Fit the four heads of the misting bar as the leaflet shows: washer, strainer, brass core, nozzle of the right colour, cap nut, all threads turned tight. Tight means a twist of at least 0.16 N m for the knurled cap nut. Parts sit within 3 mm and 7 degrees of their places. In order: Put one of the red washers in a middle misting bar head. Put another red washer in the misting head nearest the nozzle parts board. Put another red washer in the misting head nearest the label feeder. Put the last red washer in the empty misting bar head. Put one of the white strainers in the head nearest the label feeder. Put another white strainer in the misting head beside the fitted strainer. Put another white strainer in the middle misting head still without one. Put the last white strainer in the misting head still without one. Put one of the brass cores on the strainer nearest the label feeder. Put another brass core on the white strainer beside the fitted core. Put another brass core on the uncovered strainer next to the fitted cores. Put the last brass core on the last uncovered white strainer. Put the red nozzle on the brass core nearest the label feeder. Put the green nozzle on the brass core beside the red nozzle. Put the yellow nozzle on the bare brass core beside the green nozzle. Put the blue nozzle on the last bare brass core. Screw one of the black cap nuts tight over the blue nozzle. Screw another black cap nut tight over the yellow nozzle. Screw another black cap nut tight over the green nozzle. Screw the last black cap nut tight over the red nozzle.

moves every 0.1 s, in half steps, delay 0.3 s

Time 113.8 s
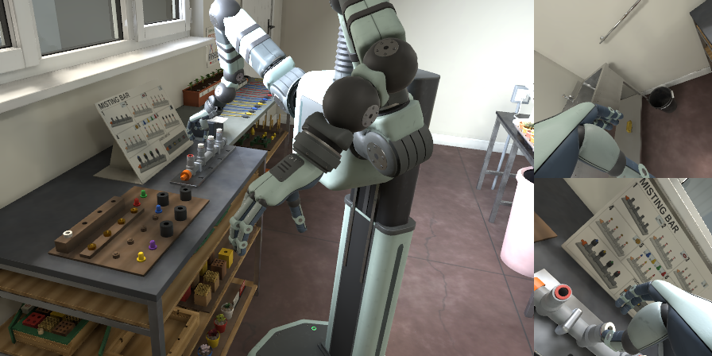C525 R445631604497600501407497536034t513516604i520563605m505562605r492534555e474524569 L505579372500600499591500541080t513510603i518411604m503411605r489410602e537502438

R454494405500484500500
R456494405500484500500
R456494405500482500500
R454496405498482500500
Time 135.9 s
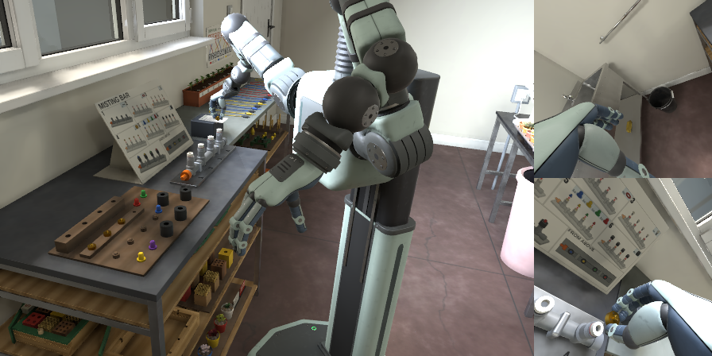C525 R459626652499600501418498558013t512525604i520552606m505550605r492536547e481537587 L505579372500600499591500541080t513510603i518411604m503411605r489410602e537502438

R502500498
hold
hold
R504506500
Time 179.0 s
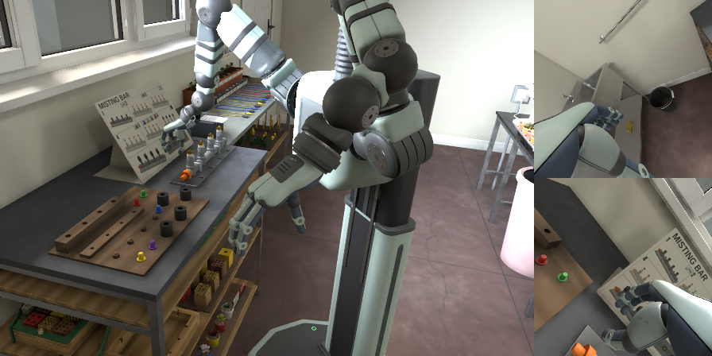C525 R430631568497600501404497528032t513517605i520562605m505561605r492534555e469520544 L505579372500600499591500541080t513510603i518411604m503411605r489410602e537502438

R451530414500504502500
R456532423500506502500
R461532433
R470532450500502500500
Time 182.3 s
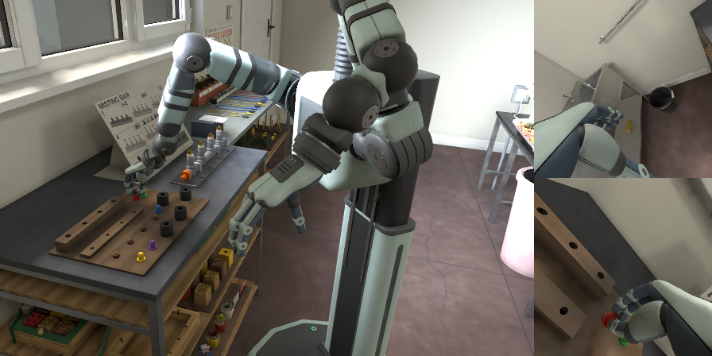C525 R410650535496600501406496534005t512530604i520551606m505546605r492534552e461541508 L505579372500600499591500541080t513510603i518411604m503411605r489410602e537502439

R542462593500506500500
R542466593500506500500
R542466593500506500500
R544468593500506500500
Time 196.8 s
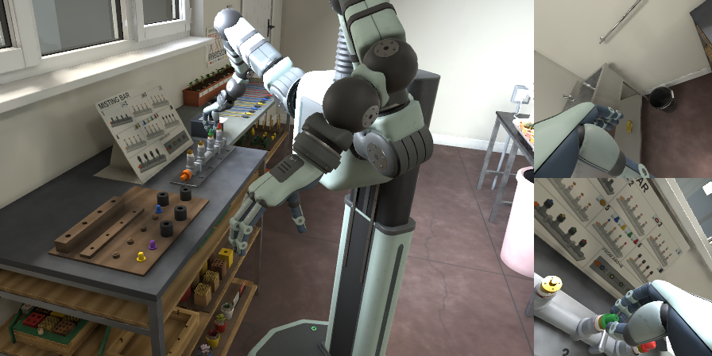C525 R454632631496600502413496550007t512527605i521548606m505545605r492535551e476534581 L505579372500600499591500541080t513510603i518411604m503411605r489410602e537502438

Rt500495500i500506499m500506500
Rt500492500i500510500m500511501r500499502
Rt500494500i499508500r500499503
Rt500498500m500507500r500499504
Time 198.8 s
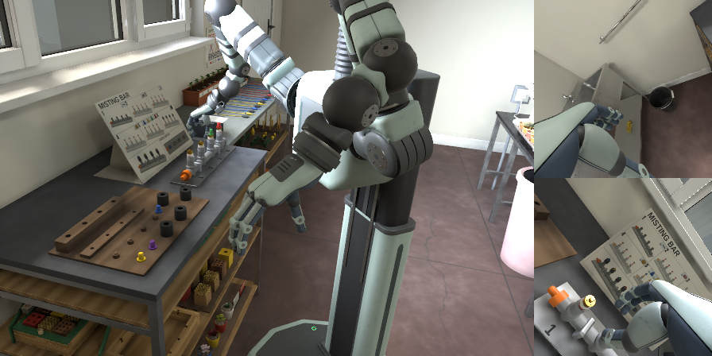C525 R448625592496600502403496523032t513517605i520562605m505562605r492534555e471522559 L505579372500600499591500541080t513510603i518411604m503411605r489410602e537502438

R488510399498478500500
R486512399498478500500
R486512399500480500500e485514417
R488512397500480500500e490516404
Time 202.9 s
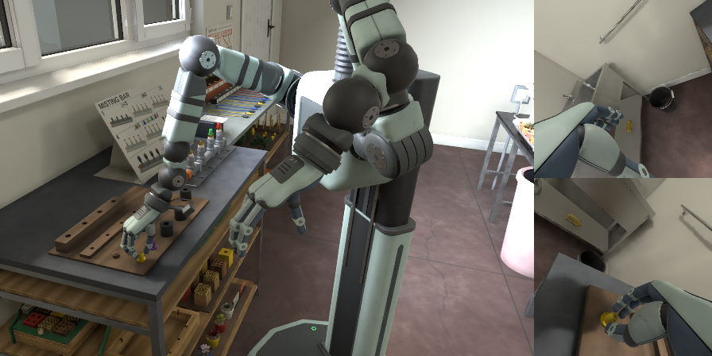C525 R431657467497600498422496437014t513526605i520553606m505553605r492534555e466543498 L505579372500600499591500541080t513510603i518411604m503411605r489410602e537502439

Rm500495500
Rt500500499m500495500
Rt500503499i499497499m500499500
Rt500508498i499495499m500499499r500500499
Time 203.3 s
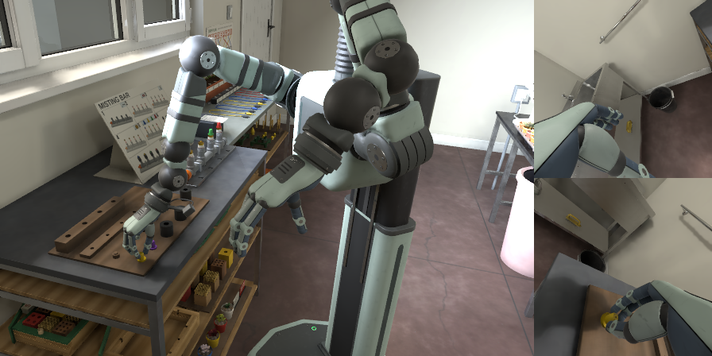C525 R431656467497600498422496437008t513528605i520550606m505547605r492534555e466543498 L505579372500600499591500541080t513510603i518411604m503411605r489410602e537502439

R502498500m500500499r500500498
R500486500
R500470502t501506499m500499499r500500498
R502448504t501505499m500498499r500500498
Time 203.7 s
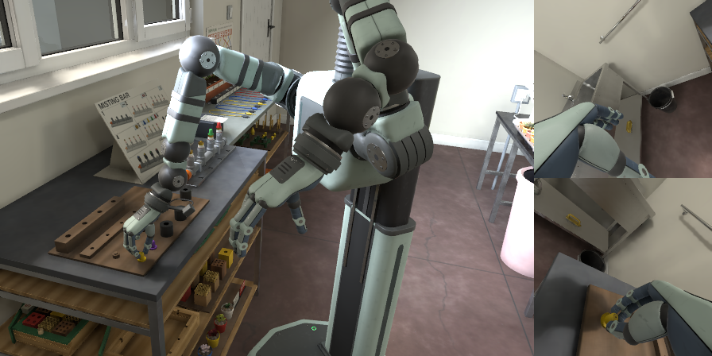C525 R431657467497600498422496437006t513529605i520550606m505546605r492534555e466543498 L505579372500600499591500541080t513510603i518411604m503411605r489410602e537502439

R503432510i499495498
R507432538500508500500
R510442569500516500500
R511456589498520500500
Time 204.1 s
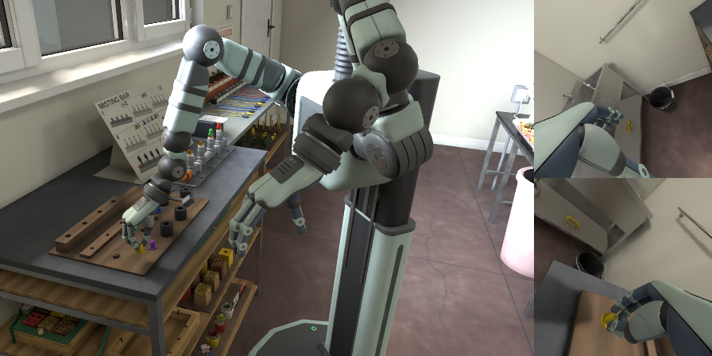C525 R430648467497600498422496437006t512529605i520550606m505546605r492534552e468537499 L505579372500600499591500541080t513510603i518411604m503411605r489410602e537502439

R514470597498520500500
R514476599500520500500
R512476599502522500500
R514474599502522498500
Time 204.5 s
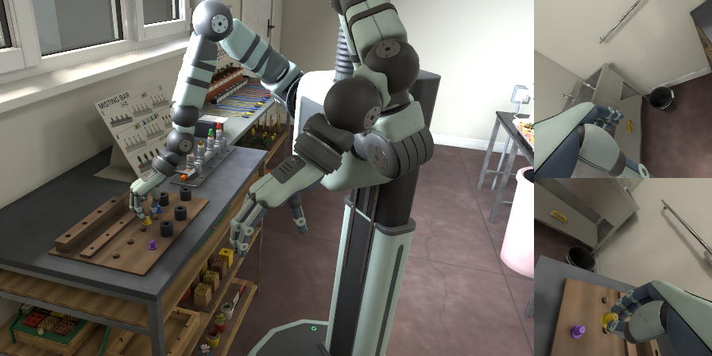C525 R433637483496600497415495447006t512529605i520549606m505546605r492534552e472524508 L505579372500600499591500541080t513510603i518411604m503411605r489410602e537502439

R514474599500522500500
R514476597500522500500
R514476599500522500500
R514476599500522500500
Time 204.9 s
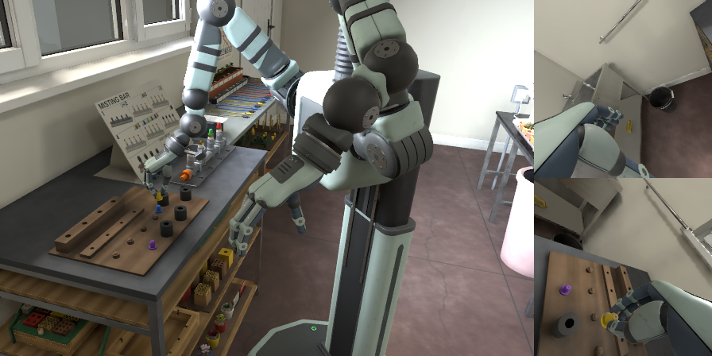C525 R435631504496600498408496462006t512529605i520549606m505546605r492534552e473517521 L505579372500600499591500541080t513510603i518411604m503411605r489410602e537502438

R514478599502522500500
R514482599502522500500
R516484599500522500500e531490568
R516484601500522500500t502506498r500501499e525490538
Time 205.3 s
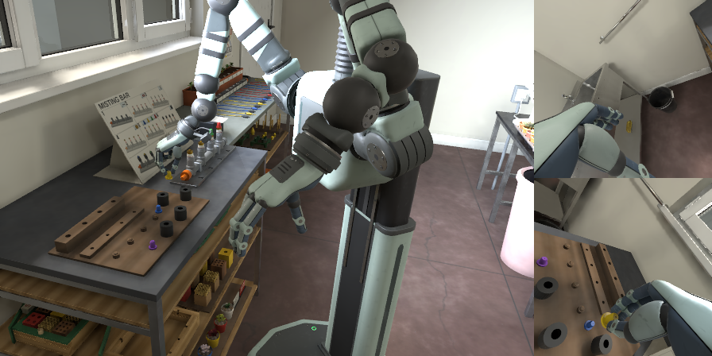C525 R438626526496600499403495478006t512529605i520549606m505546605r492534552e476512538 L505579372500600499591500541080t513510603i518411604m503411605r489410602e537502438

R514486601502522500500e513494507
R512488599502522500500e500500494
R514490599500522500500e487506491
R514488601500522500500e477514492
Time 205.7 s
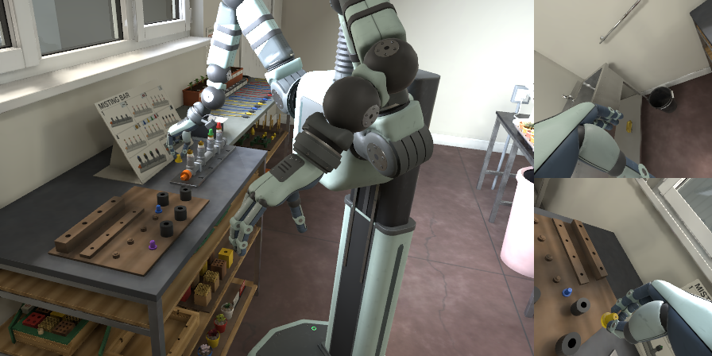C525 R441623549496600499400496495006t512529605i520549606m505546605r492534551e483509552 L505579372500600499591500541080t513510603i518411604m503411605r489410602e537502438

R514490603502522500500e472518498
R514492603502522500500e483516517
R516492601500522500500e499512536
R516492599500522502500e501512538
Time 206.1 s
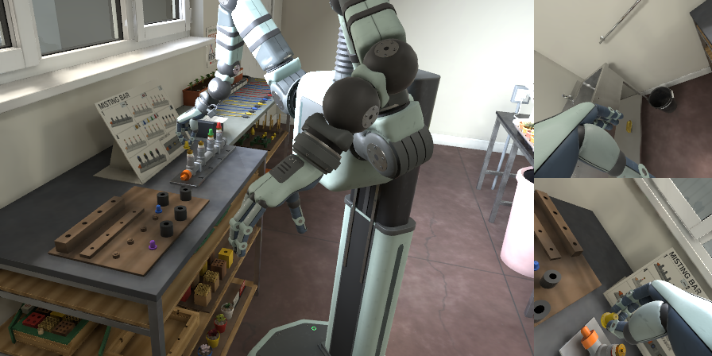C525 R443621571496600500401496512006t513529605i520550606m505546605r492535551e481511551 L505579372500600499591500541080t513510603i518411604m503411605r489410602e537502438

R516492597502522502500e486520525
R515492587502520500500e483522519
R512496573500518500500
R508510554500512500500
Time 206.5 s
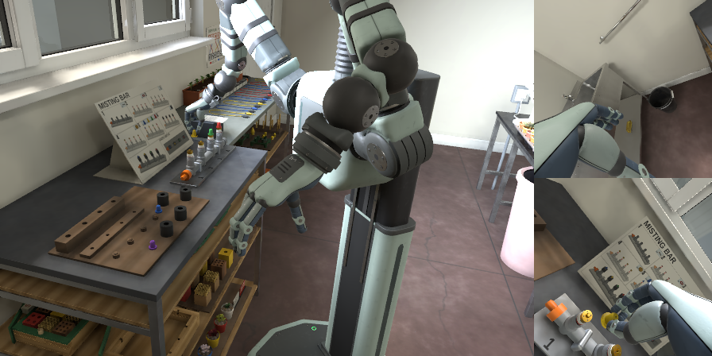C525 R446619594496600501404495528006t513529605i520550606m505546605r492535551e480514558 L505579372500600499591500541080t513510603i518411604m503411605r489410602e537502438

R507522534502508500500
R505522518
R504518506
R502508500
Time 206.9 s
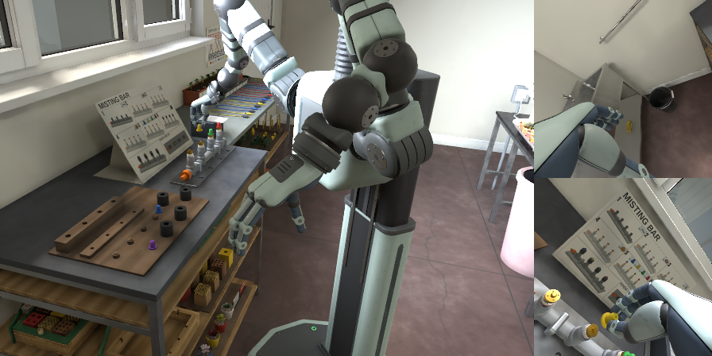C525 R448621608496600502408496539006t513529605i520550606m505546605r492535551e478518564 L505579372500600499591500541080t513510603i518411604m503411605r489410602e537502438

hold
hold
hold
hold
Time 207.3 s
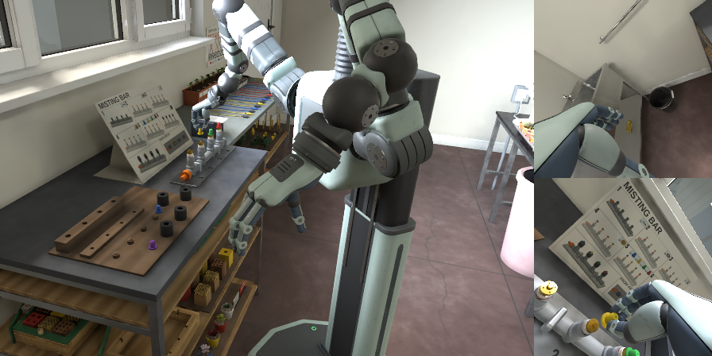C525 R448624610496600502408496540006t513529605i520550606m505546605r492535551e477521567 L505579372500600499591500541080t513510603i518411604m503411605r489410602e537502438

hold
R502498498
hold
R504498498
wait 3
R502506498
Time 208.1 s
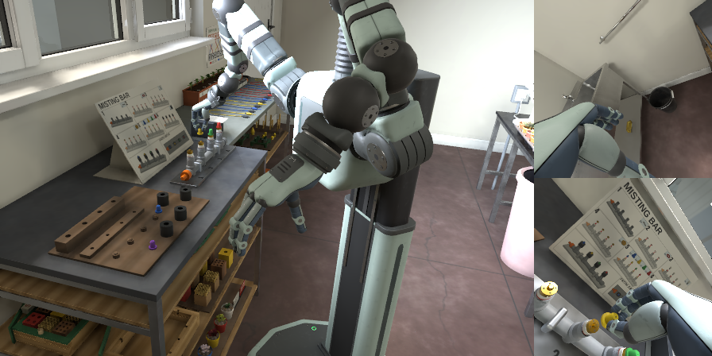C525 R448624610496600502408496540006t513529605i520550606m505546605r492535551e477521567 L505579372500600499591500541080t513510603i518411604m503411605r489410602e537502438

R504516498
R504524500
R504526500
R502522500
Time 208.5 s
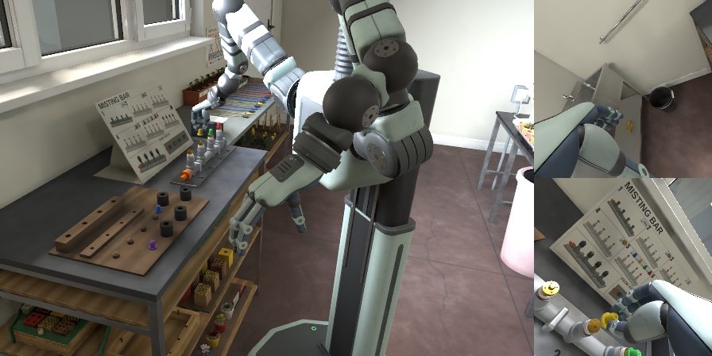C525 R448625609496600502408496540006t513529605i520550606m505546605r492535551e476521567 L505579372500600499591500541080t513510603i518411604m503411605r489410602e537502438

R502516500
R504510500
R504508498
hold
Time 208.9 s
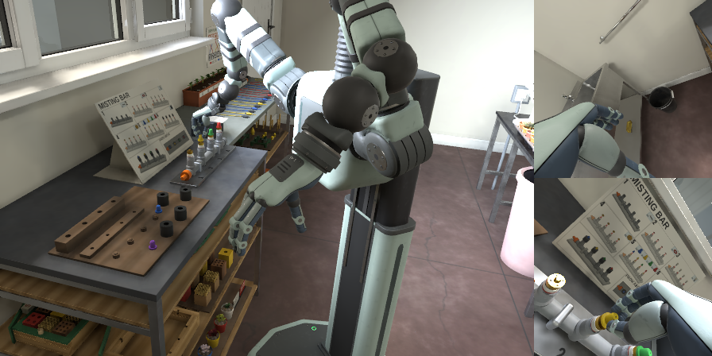C525 R448631610496600502408496540006t513529605i520550606m505546605r492535551e475525571 L505579372500600499591500541080t513510603i518411604m503411605r489410602e537502438

hold
R504500500498498500500t501504499i500497499
Rt500501500i500499500m500499500
R502500500500498500500t500499500i500501500m500501500
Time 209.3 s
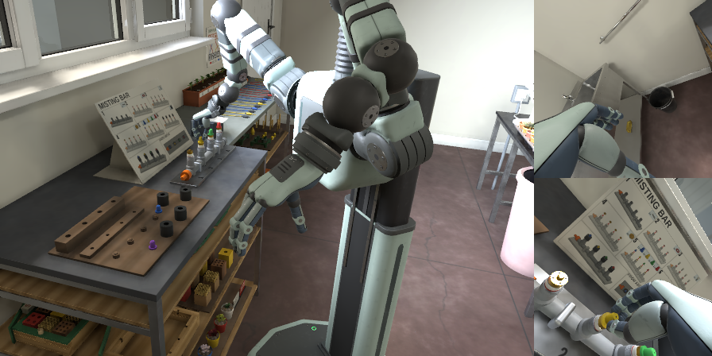C525 R448632609496600502408495540006t513529605i520549606m505546605r492535551e475526572 L505579372500600499591500541080t513510603i518411604m503411605r489410602e537502438

hold
Rt500499500m500502500
Rt500499500i500501500m500502500
Rt500497500i500503500m500504500
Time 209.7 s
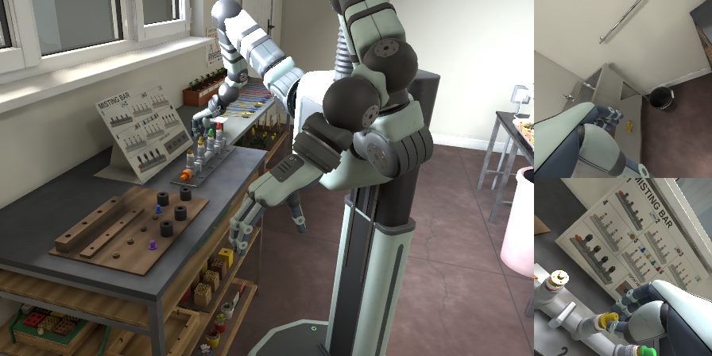C525 R448632609496600502408496539008t513528605i520551606m505546605r492535551e475526572 L505579372500600499591500541080t513510603i518411604m503411605r489410602e537502438

Rt500494500i499506500m500508500r500500501
Rt500492499i499507499m500510500r500499503
Rt500495499r500499504
Rt500497500i500503500
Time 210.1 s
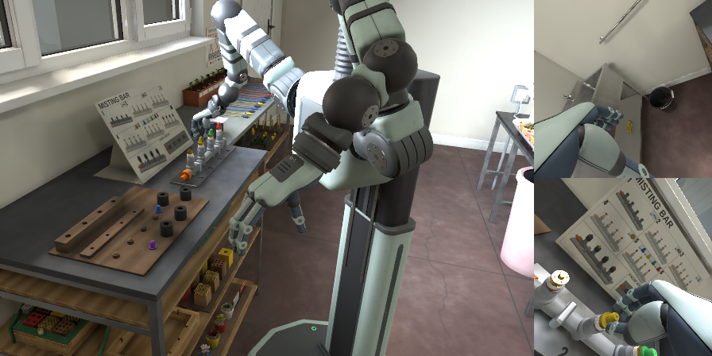C525 R448632609496600502408496539012t512526605i520553606m505549605r492535551e475526572 L505579372500600499591500541080t513510603i518411604m503411605r489410602e537502438

Rt501500500i501500500m500501500r500500502
R502488500t500497500i500503500m500503500
R502474498t500497500i500503500m500503500
R499460482500496500500m500503500
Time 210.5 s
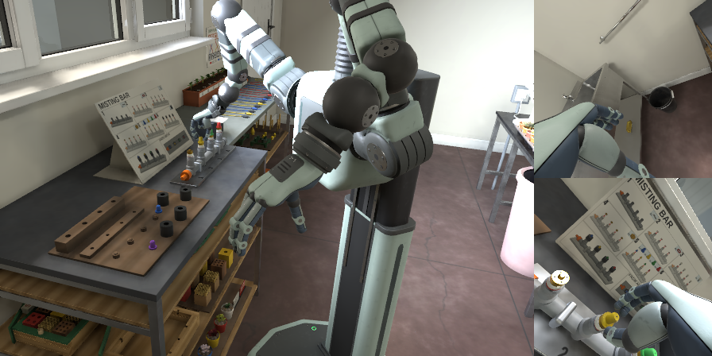C525 R448632609496600502408496539026t512520604i520559605m505558605r492534554e475526572 L505579372500600499591500541080t513510603i518411604m503411605r489410602e537502438

R493450462500492500500
R487466437500488500500
R481494411500482500500
R478510399500480500500
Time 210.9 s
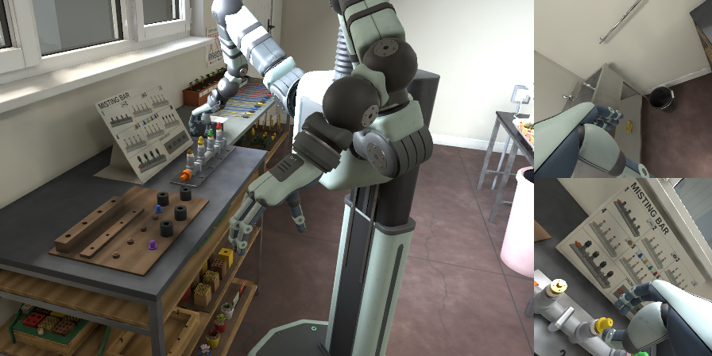C525 R448626607496600502407496537031t512518604i520561605m505561605r492534555e476523569 L505579373500600499591500541080t513510603i518411604m503411605r489410602e537502438

R476516398500478500500
R478520397500478500500
R478520399498480500500
R478522399498480502500
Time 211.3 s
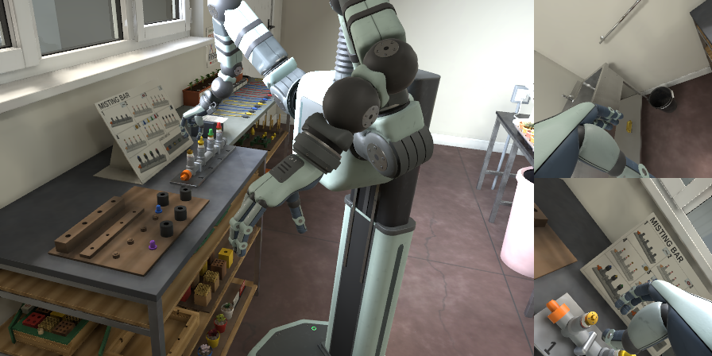C525 R443625587496600502403496524032t512517604i520561605m505562605r492534555e474518558 L505579372500600499591500541080t513510603i518411604m503411605r489410602e537502438

R478526399500478502500
R478528399500478500500
R478528401498480500500
R478528401498480500500
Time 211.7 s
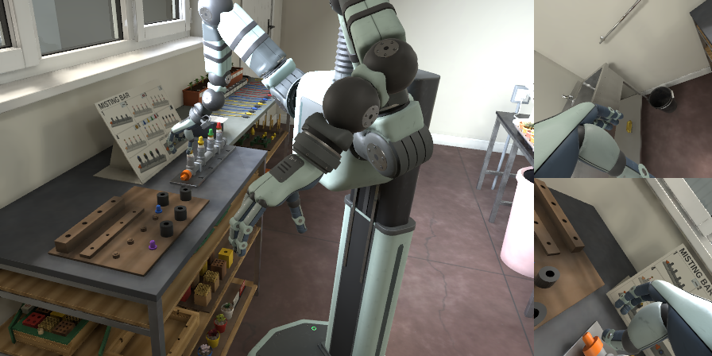C525 R437630565496600501400495508032t512517604i520562605m505562605r492534555e470520547 L505579372500600499591500541080t513510603i518411604m503411605r489410602e537502439

R478530403500480500500
R479528411500480500500e488532421
R482528421500482500500
R487532441500488500500
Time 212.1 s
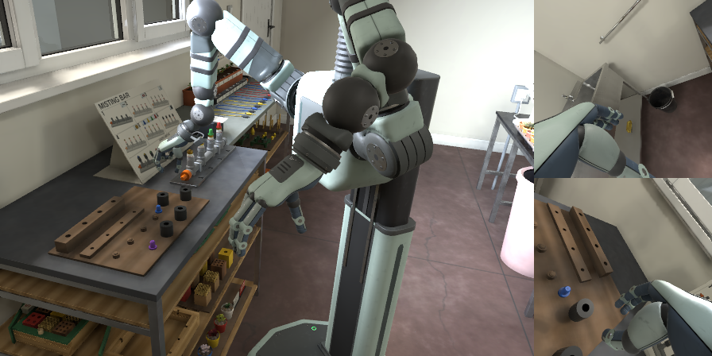C525 R432637543496600500400496492032t512517604i520562605m505562605r492534555e464525533 L505579372500600499591500541080t513510603i518411604m503411605r489410602e537502439

R493536464498492502500
R499532482
R500524494
R500512500500500500500
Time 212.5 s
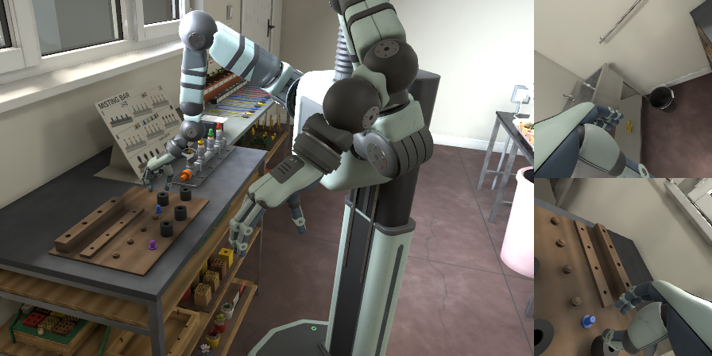C525 R428644527496600500402496480032t512517604i520562605m505562605r492534555e462531518 L505579372500600499591500541080t513510603i518411604m503411605r489410602e537502438

hold
hold
hold
hold
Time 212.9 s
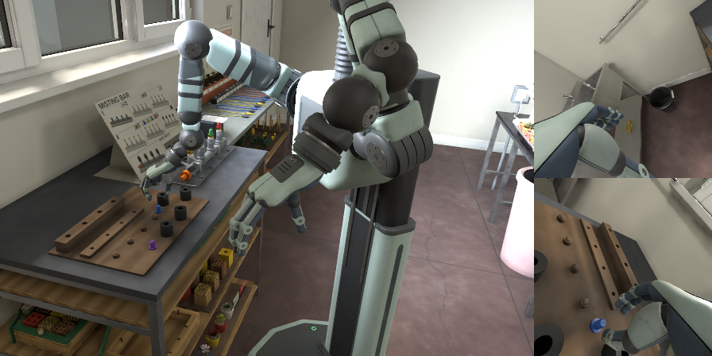C525 R428649525496600499402496479032t512517604i520562605m505562605r492534555e460537516 L505579372500600499591500541080t513510603i518411604m503411605r489410602e537502438

R502500502
R502500504
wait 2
R502508500t500501500i500499500
R502520500t500505500i500496500m500496500
